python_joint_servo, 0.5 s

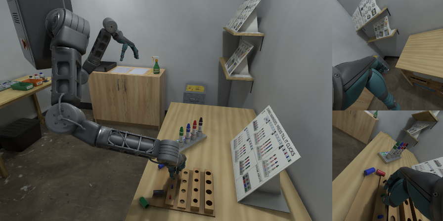R joints -28 25 41 81 74 -65 -80, 253 -587 55, 0 -1 -100, 91 41 0, 18, tips 15 30 124, 24 63 125, 7 64 125, -10 40 66. L joints 20 -7 -27 128 -15 -115 18, 454 70 420, 0 0 -100, -100 0 0, 96, tips 15 12 123, 21 -106 124, 4 -106 125, -13 -107 122. Torso joints 569. Camera -189 -1026 669, 59 67 -44, 76 -65 2
right.servo_j([-0.482, 0.433, 0.713, 1.408, 1.297, -1.130, -1.394])
right.gripper.move(0.018)
right.move_thumb(0.015, 0.030, 0.124)
right.move_index(0.024, 0.063, 0.125)
right.move_middle(0.007, 0.064, 0.125)
right.move_ring(-0.010, 0.040, 0.066)
left.servo_j([0.344, -0.126, -0.473, 2.241, -0.270, -2.009, 0.310])
left.gripper.move(0.096)
left.move_thumb(0.015, 0.012, 0.123)
left.move_index(0.021, -0.106, 0.124)
left.move_middle(0.004, -0.106, 0.125)
left.move_ring(-0.013, -0.107, 0.122)
torso.move(0.569)

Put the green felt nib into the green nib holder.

right.servo_j([-0.460, 0.427, 0.697, 1.360, 1.298, -1.110, -1.430])
right.move_middle(0.007, 0.063, 0.125)
